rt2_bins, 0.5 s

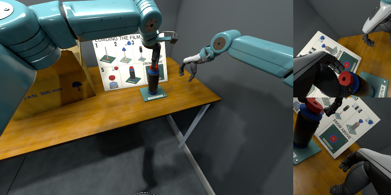R 698 -152 102, 0 0 -100, 84 54 0, 50, tips 15 14 125, 21 79 125, 4 80 126. L 653 24 176, 0 0 -100, -99 11 0, 49, tips 16 -20 124, 21 -84 125, 4 -82 125. Base. Camera 202 9 396, 71 8 -69, 12 -99 0

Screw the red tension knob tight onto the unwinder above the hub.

0 128 128 128 128 128 128 121 128 128 128 128 128 128 128 128 128 128 128 128 129 127 70 205 130 99 119 127 149 124 128 140 125 128 128 128
